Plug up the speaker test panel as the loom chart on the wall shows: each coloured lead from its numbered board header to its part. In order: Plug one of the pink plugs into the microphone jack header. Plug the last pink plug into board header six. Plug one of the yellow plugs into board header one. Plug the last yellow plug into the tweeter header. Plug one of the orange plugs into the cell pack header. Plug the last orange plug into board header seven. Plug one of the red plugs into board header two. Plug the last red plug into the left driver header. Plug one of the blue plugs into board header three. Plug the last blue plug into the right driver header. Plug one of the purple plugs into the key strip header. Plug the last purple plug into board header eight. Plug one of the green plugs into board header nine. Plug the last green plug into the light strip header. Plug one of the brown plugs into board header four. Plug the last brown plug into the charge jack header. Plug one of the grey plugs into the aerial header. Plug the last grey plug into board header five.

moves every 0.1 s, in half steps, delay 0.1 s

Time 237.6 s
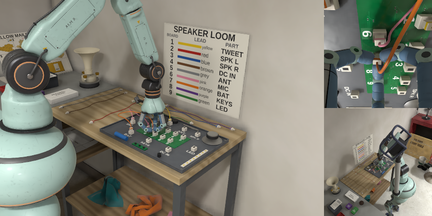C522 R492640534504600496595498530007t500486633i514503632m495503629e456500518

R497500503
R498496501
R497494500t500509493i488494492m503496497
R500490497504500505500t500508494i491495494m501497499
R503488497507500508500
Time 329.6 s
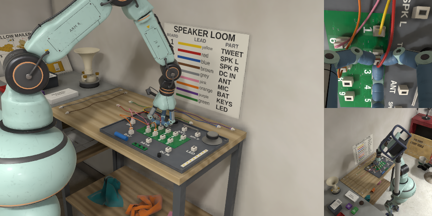C522 R499638547487598513594508535007t500487632i510507633m493504630e463506517

hold
hold
hold
R501500502500502500500
R501500502500504500500
R498502501
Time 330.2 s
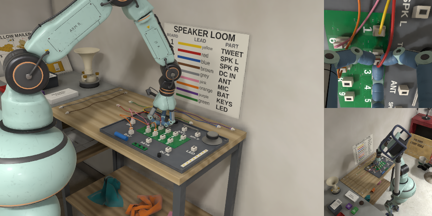C522 R500639547487598513594508533007t500487632i510507633m493504630e463506517

R500504500
R500504500
Rt500511493i485490488m509494493
Rt500512492i484489486m511493491
Rt500513491i482488484m512492490
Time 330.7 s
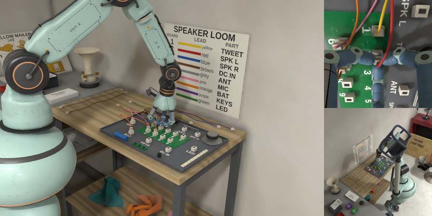C522 R500639547487598514594507533007t500487632i510507633m493504630e463507517

hold
R500504500
R500506500
R500508500
R500508500
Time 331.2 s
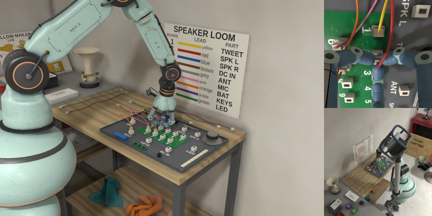C522 R500639547488598514594507533007t500487632i510507633m493504630e463507517

R500510500
R500512500
hold
R500512500
hold
